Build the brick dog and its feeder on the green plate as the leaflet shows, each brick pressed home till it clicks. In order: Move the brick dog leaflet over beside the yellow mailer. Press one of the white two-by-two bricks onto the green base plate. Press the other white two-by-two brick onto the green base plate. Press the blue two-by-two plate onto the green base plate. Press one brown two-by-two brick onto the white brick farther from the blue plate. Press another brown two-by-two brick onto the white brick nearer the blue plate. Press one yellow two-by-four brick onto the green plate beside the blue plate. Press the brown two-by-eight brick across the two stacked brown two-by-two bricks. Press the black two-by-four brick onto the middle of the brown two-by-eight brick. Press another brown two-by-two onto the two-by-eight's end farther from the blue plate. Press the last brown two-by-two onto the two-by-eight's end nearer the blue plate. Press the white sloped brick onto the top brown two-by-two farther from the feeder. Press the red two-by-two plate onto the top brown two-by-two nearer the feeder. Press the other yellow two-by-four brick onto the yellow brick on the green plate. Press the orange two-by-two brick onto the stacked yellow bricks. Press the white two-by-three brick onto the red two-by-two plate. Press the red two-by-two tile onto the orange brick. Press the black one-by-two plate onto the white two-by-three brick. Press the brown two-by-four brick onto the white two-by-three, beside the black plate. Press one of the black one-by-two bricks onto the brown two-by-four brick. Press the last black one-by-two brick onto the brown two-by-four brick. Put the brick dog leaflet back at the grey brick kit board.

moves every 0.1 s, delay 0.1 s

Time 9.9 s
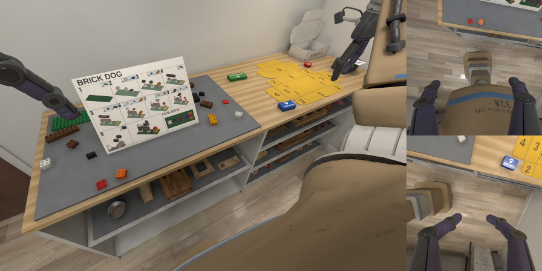C548 R600562366500600499579501561046t500468646i500531647e562487323 L448529271500600500578500562126t500575646i500426647e442469207 E462548

B485483568
B485481572
B484481574
B483480577
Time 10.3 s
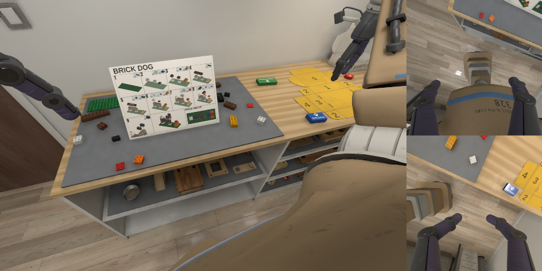C547 R600562366500600499579500561046t500468646i500531647e561487325 L448528271500600500578500562126t500575646i500426647e444469206 E462548

B482479582
B483479582
B483478584
B482478586
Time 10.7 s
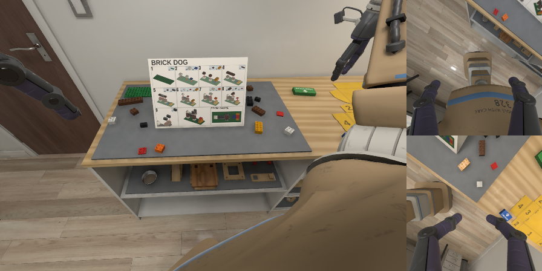C547 R600562366500600499579501561046t500468646i500531647e562487323 L448528271500600500578500562126t500575646i500426647e442469208 E462548

B482478584
B482478585
B482478584
B482479583
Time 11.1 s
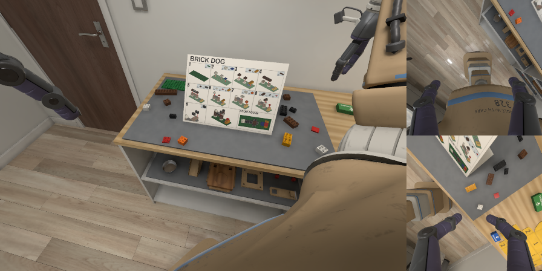C547 R600562366500600499579501561046t500468646i500531647e560487325 L448528271500600500578500562126t500575646i500426647e444469205 E462548

B483480579
B483480578
B484480575
B485482571
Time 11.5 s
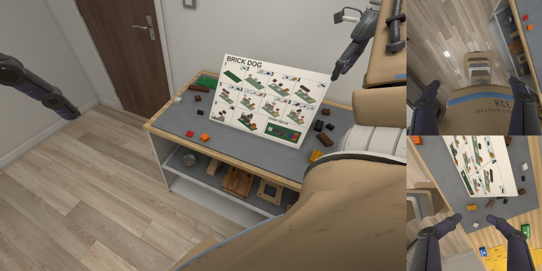C547 R600562366500600499579500561046t500468646i500531647e562487323 L448529271500600500578500562126t500575646i500426647e442469208 E462548

B486483568
B487484562
B487485558
B488487551
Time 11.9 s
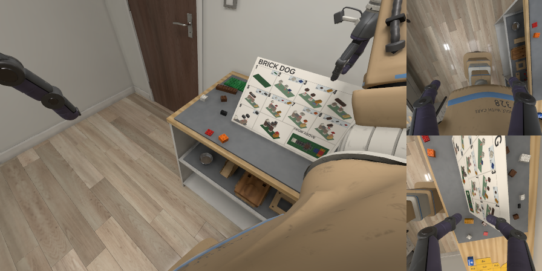C547 R600562366500600499579500561046t500468646i500531647e562487323 L448528271500600500578500562126t500575646i500426647e442469207 E462548

B490489545
B491490540
B493491534
B494493527
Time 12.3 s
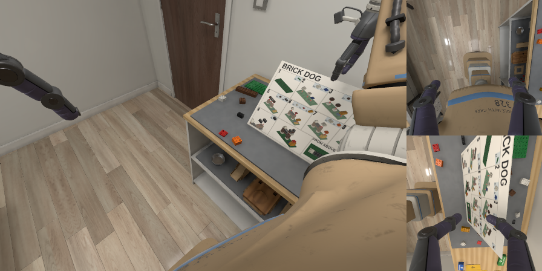C547 R600562366500600499579500561046t500468646i500531647e561487324 L448528271500600500578500562126t500575646i500426647e443469207 E462548

B495495520
B497497514
L500499497
hold
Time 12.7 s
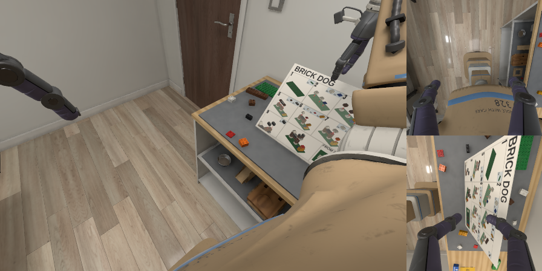C547 R600562366500600499579501561046t500468646i500531647e561487323 L448528271500600500578500562126t500575646i500426647e442469207 E462548

hold
hold
hold
hold
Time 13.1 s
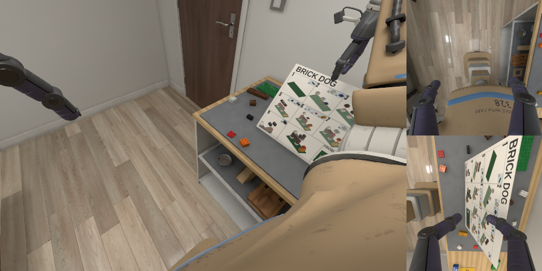C547 R600562366500600499579500561046t500468646i500531647e562487323 L448529271500600500578500562126t500575646i500426647e442469207 E462548

hold
R507498500
R517497503
R529498506
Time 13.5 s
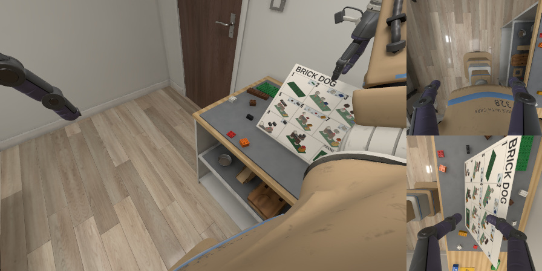C547 R602561367500600499579500561046t500468646i500531647e567488323 L448529271500600500578500562126t500575646i500426647e442469207 E462548

R538500508
R540505509
R536511508501500499500
R522514505
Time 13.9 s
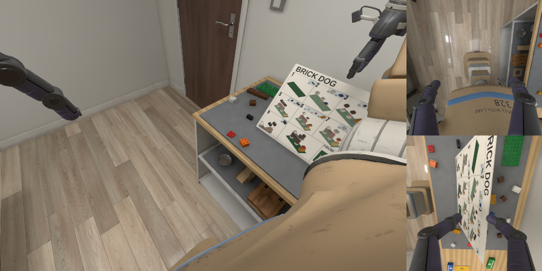C547 R615562370499600499579501561046t500468646i500531647e581493322 L448528271500600500578500562126t500575646i500426647e442469207 E462548

R508512501
R501507498
hold
hold
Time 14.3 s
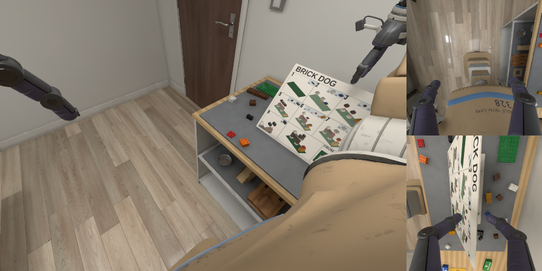C548 R621568372500600500579500561046t500468646i500531647e586499323 L448529271500600500578500562126t500575646i500426647e442469207 E462548

hold
R499503498501499500500
R499510498
R498518499
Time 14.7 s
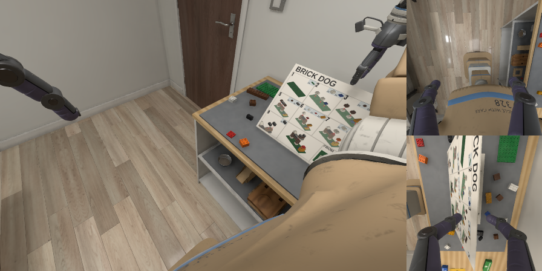C547 R621570372500600500579500562046t500468646i500531647e585499325 L448528271500600500578500562126t500575646i500426647e442469207 E462548

R499522499
R500518498
R500512497
R500505497
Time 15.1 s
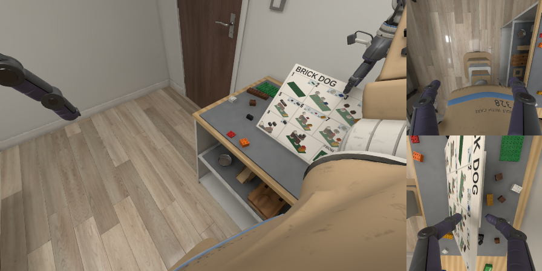C548 R621578372500600500579500562046t500468646i500531647e583502327 L448529271500600500578500562126t500575646i500426647e442469207 E462548

hold
hold
hold
Rt500505500i500495500
hold
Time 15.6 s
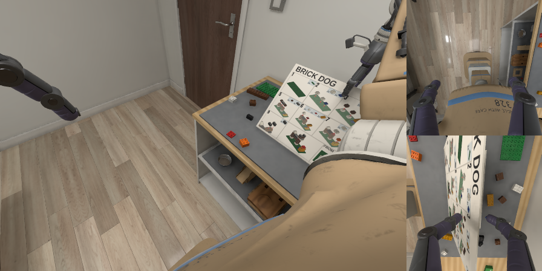C547 R621579372500600500579500562046t500469646i500531647e583503328 L448529271500600500578500562126t500575646i500426647e442469207 E462548

Rt500505500i500494500
Rt500505500i500494500
R499498498t500505500i500494500
Rt500505500i500494500
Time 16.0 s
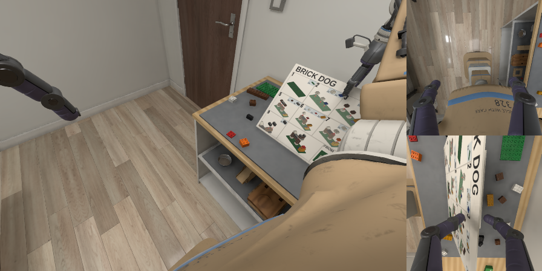C547 R621579372500600500579500562032t500475646i500524647e583503328 L448529271500600500578500562126t500575646i500426647e442469207 E462548

Rt500505500i500494500
Rt500505500i500494500
Rt500505500i500494500
Rt500505500i500494500
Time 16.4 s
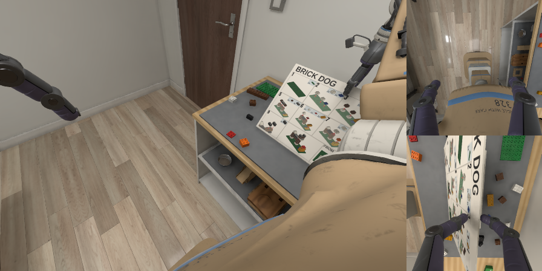C547 R621579372500600500579500562019t500482646i500517647e583503328 L448529271500600500578500562126t500575646i500426647e442469207 E462548

Rt500505500i500494500
Rt500505500i500494500
Rt500505500i500494500
Rt500505500i500494500
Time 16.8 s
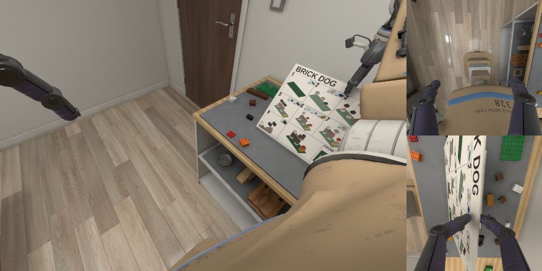C547 R621579372500600500579500562008t500487646i500511647e583503328 L448529271500600500578500562126t500575646i500426647e442469207 E462548

Rt500505500i500499499
Rt500502500
Rt500505497i500489495
Rt500510494i500479490
Rt500514492i500472486
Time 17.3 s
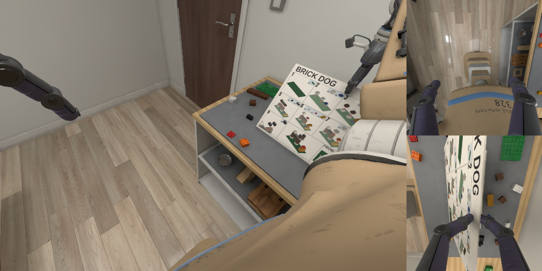C547 R621579372500600500579500562002t500492646i500510647e583503328 L448529271500600500578500562126t500575646i500426647e442469207 E462548

Rt500514493i500475487
R498497497
R495495494
R490491491
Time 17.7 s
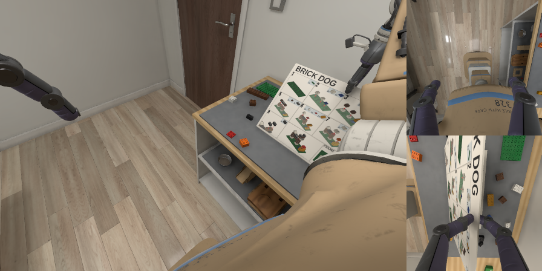C548 R621579372500600500579500562000t500492645i500507647e582502328 L448528271500600500578500562126t500575646i500426647e442469207 E462548

R484488486
R478486482
R475486479
R474486478e468483496
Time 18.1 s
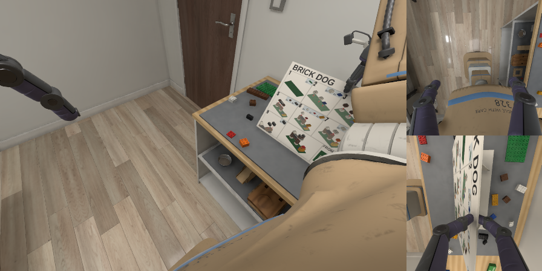C548 R614575366500600501579499562000t500492645i500506646e572497329 L448529271500600500578500562126t500575646i500426647e442469207 E462548

R474488478e470481491
R476488480t500515492i500479488
R480487483
R487485488
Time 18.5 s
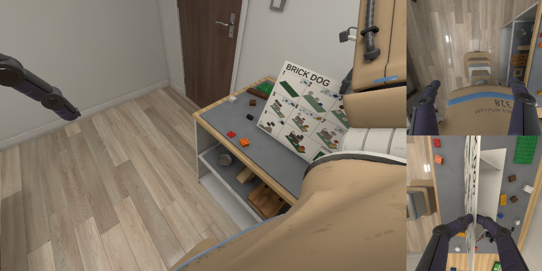C547 R603569357501600501579499562000t500491645i500505646e556489326 L448528271500600500578500562126t500575646i500426647e442469207 E462548

R494483493
R499481497
R500478498
R500478498
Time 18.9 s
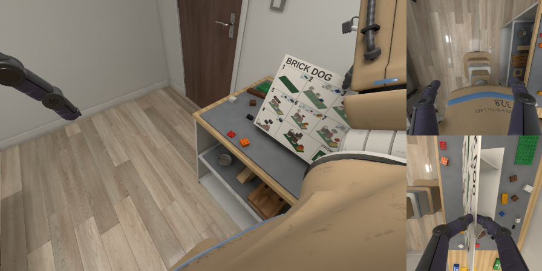C548 R601563356500600501579499562000t500491645i500505646e555486323 L448528271500600500578500562126t500575646i500426647e442469207 E462548

R499481498
R500487498
R500493499
hold
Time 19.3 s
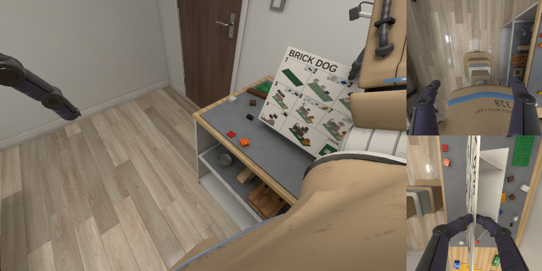C547 R601557356500600501579499562000t500491645i500505646e557483320 L448528271500600500578500562126t500575646i500426647e442469207 E462548

hold
hold
R492497501
R485497505
